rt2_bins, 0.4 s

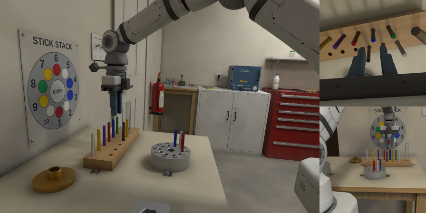R 707 -149 128, -1 0 -100, 2 -100 0, 24. Camera 398 442 283, 25 -95 -20, -96 -26 5

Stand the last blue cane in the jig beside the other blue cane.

0 136 127 98 128 127 146 200
